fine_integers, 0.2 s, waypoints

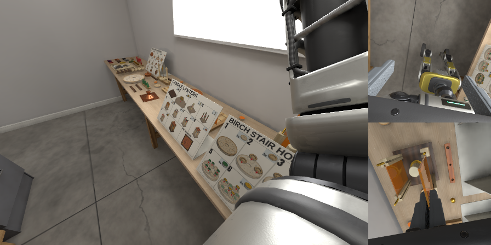R 116 -597 1148, 0 0 -100, 0 100 0, 3. L 305 152 1409, 0 0 -100, 0 -100 0, 110. Base. Head -35 40. Camera 110 -49 1373, 63 -44 -64, -57 -82 0
11611,-59674,114803,-45,31399,-6,267,30547,15211,140899,-31406,-1,15,11000,0,0,0,-6090,6964

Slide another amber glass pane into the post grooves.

11593,-59685,113916,-12,31436,58,64,30539,15285,140870,-31408,-6,19,11000,74,1,1,-6082,6962
